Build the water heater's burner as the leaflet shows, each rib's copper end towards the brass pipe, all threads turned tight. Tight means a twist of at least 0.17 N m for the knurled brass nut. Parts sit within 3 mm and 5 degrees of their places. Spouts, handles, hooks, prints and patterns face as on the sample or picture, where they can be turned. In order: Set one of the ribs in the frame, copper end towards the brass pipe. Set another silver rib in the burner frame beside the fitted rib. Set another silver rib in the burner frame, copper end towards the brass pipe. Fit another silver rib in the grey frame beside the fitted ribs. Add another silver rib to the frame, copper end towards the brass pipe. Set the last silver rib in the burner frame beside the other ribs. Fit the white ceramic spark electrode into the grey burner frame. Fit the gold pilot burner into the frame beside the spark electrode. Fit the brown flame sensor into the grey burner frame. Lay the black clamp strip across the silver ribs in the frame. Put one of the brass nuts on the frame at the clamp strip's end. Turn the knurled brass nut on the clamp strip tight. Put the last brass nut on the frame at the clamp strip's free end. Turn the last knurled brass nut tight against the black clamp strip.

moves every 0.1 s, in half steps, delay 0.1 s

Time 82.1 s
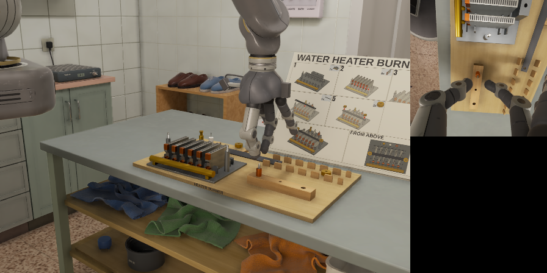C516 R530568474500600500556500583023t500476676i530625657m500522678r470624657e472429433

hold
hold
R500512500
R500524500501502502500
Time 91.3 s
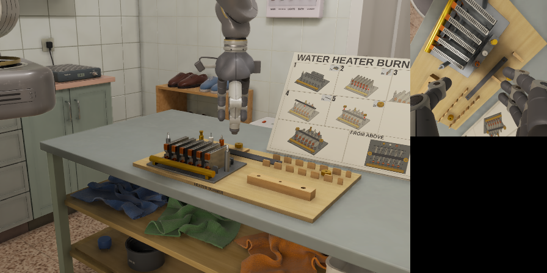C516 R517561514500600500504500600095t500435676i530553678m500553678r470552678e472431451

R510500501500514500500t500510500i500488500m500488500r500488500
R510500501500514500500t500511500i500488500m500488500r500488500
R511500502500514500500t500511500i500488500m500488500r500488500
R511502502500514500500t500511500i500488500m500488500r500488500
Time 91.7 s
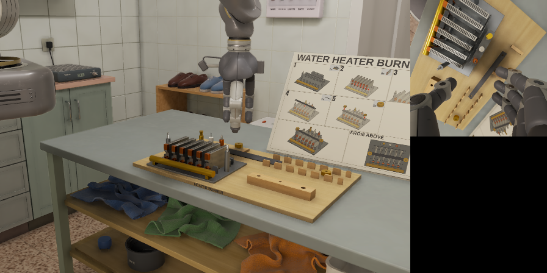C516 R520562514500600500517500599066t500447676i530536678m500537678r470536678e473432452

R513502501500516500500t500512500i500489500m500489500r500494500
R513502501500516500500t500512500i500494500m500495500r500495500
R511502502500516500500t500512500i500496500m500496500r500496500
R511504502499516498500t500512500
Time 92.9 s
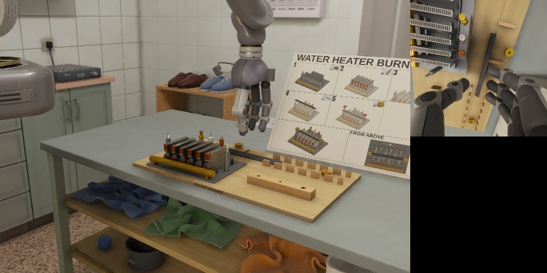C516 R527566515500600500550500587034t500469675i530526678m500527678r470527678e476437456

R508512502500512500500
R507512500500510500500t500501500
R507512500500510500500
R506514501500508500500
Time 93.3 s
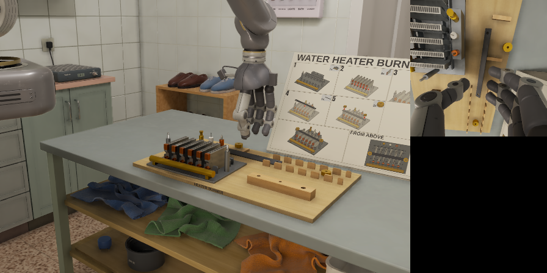C516 R529569515500600500557500582034t500470676i530528678m500527678r470527678e477440458

R504514502500506500500
R506512501500506500500
R504510500500506500500
R503510501
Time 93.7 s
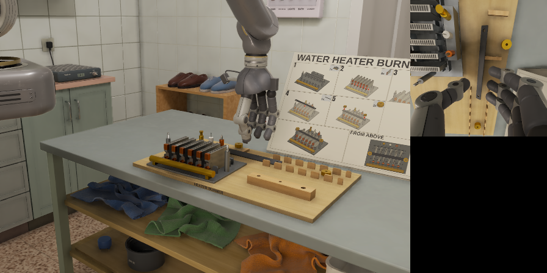C516 R530572516499600500561501579033t500470676i530528678m500527678r470527678e478442459

R501510502
R500508500
R500508500
R500506500
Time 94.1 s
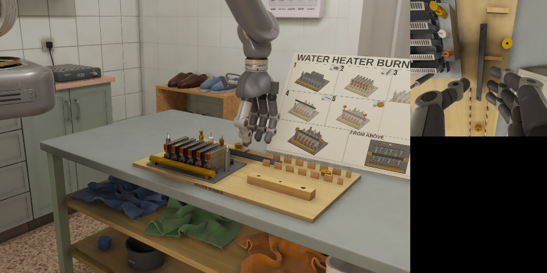C516 R530575516499600500561501579033t500470676i530528678m500527678r470527678e479443459

R500504500
R500502500
R499502498
hold
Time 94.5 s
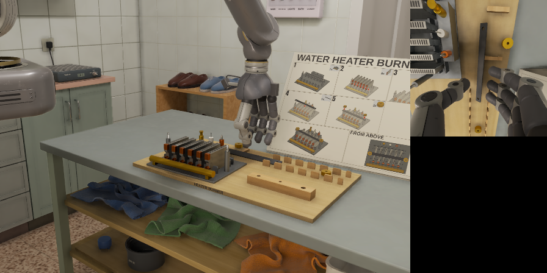C516 R530575516499600500561501579033t500470676i530528678m500527678r470527678e479443460

R500500500
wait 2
R498510501501502497500
R498520501
R500532500
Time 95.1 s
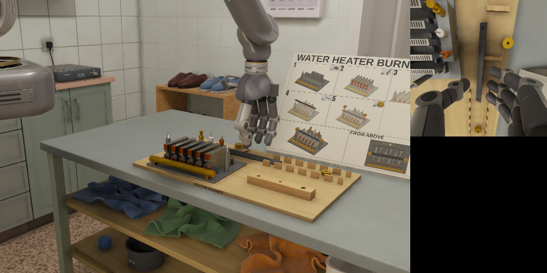C516 R530577516500600500562500579033t500470676i530528678m500527678r470527678e479444460

R502540499e517528501
R502536499e514524500
R500524500
R498510501
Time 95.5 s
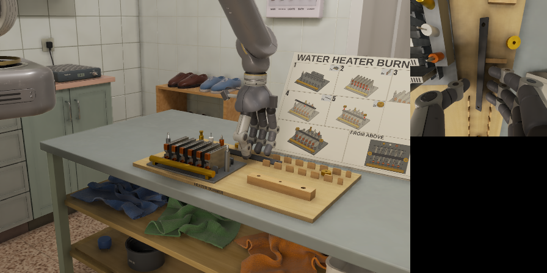C516 R531584516500600500562500579033t500470676i530528678m500527678r470527678e482449461

R500502500
hold
Rt500508500i500492500m500492500r500492500
Rt500501500i500500501m500499500r500499500
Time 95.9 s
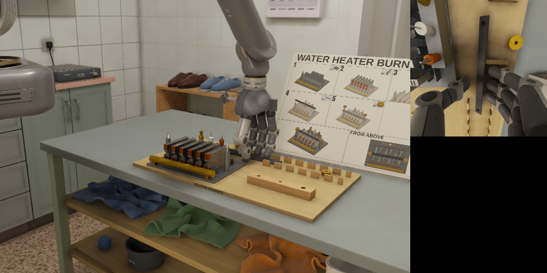C516 R531585516500600500562500579033t500470676i530528678m500527678r470527678e482449461

Rt500504499i500498499m500498499r500498499
Rt500507498i500496499m500496499r500496499
Rt500510498i500494499m500494499r500494499
Rt500501501i500499501m500498501r500499501
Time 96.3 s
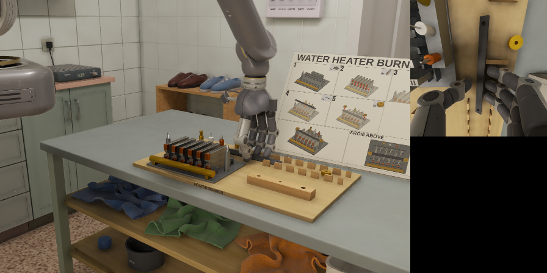C516 R531585516501600500562500579022t500477675i530523677m500522677r470522677e482449461

Rt500501502i500497501m500497501r500497501
Rt500501502i500497501m500497501r500497501
Ri500495500m500496500r500496500
Rt500503499i500498499m500498499r500498499
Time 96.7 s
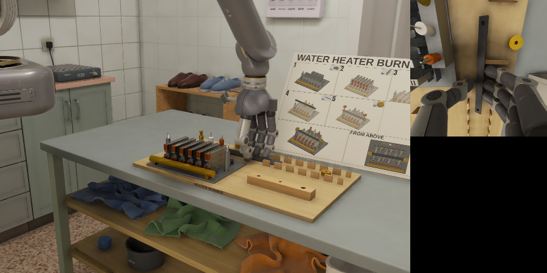C516 R530585516500600500562500579015t500479676i530519678m500518678r470518678e482449461

Rt500507498i500497499m500496499r500496499
Rt500501500i500499500m500499500r500499500
hold
hold
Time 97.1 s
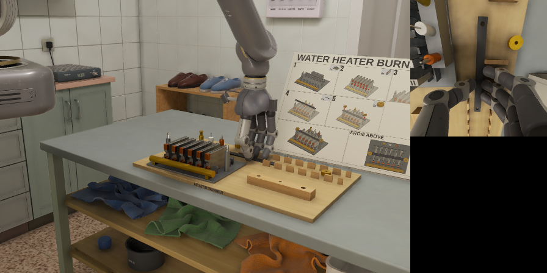C516 R531585516501600500562500579011t500482676i530517678m500516678r470516678e482449461

hold
R501502502
R502502503t500504500i500496500m500496500r500496500
R502502503t500505500i500495500m500495500
Ri500495500m500495500r500495500
Rt500506500i500495500m500495500r500495500
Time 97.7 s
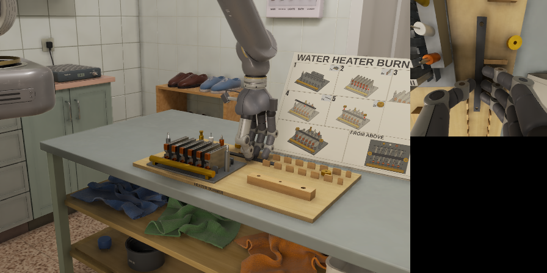C516 R531585516500600500562500579006t500483676i530513678m500513678r470513678e482450461

Rt500506500i500495500m500495500r500495500
Rt500506500i500495500m500495500r500495500
Rt500506498i500497499m500496499r500497499
Rt500514493i500492497m500491497r500493497
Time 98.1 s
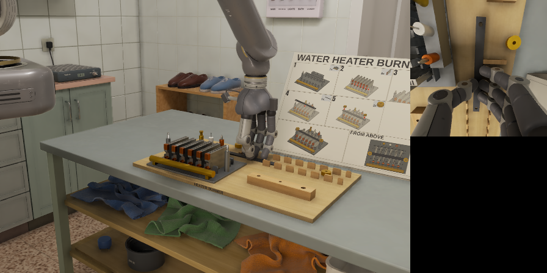C516 R531585517501600500562500579000t500488677i530509678m500509679r470508678e482450461

Rt500521488i500489495m500487494r500489495
Rt500522488i500488495m500487494r500488495
Rm500487494
hold
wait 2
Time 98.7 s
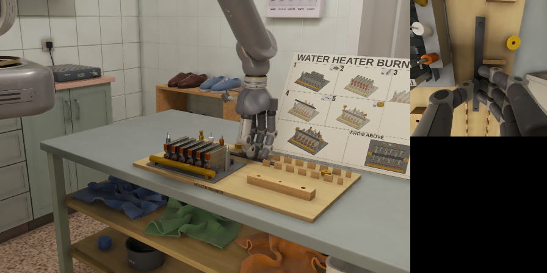C516 R531585517501600500562499579000t500490675i530508678m500508678r470508678e482449461

hold
R499500498
R499496498
R500490500
R500482500
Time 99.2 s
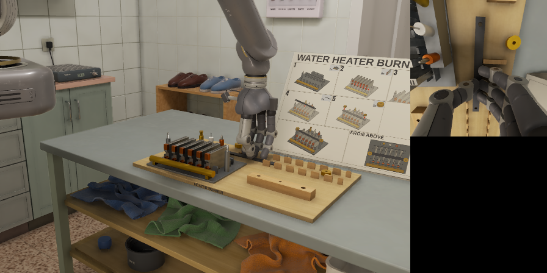C516 R531584516501600500562500579000t500490675i530508678m500508678r470508678e482449461

R500478500
R500478500
R500486500
hold
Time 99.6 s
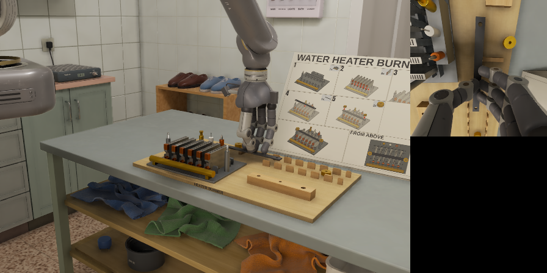C516 R531580516501600500562500579000t500490675i530508678m500508678r470508678e481446460

hold
R500484500
R497466499
R490440495
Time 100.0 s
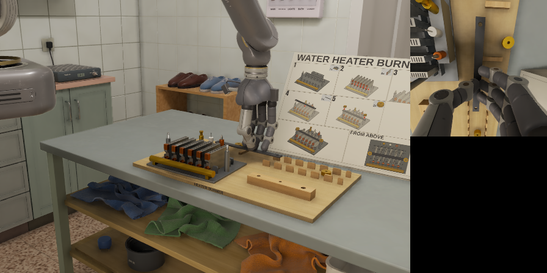C516 R531576516501600500562499579000t500490675i530508678m500508678r470508678e479444460

R477424491500498500500
R459426481502496499500
R439444470502496499500
R419466462502494499500
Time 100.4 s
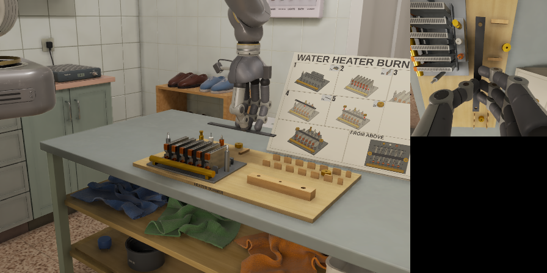C516 R522561512502600501560498580000t500490675i530508678m500508678r470508678e470429454

R404484454500494500500e450442463
R400500455501496502500e455452470
R409512458501496502500e460462482
R438518473e480482494
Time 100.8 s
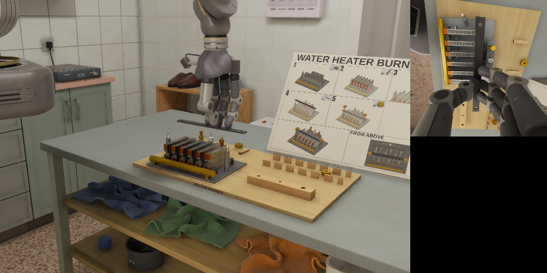C516 R499561502503600503557496582000t500490675i530508678m500508678r470508678e459418448

R468520487
R490514495
hold
hold
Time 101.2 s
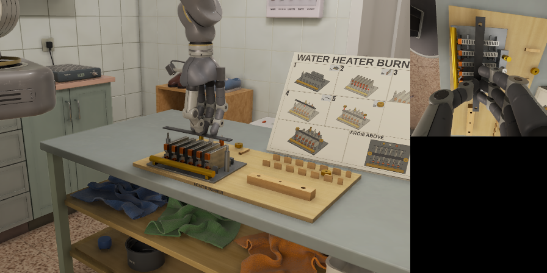C516 R496563501502600502556497582000t500490675i530508678m500508678r470508678e459417448

hold
R502508499
R502516499502500499500
R500522500
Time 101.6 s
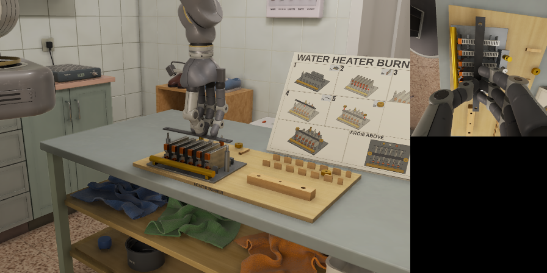C516 R497565501502600503556496582000t500490675i530508678m500508678r470508678e460418449

R500524500
R500520500
R500516500
R500510500
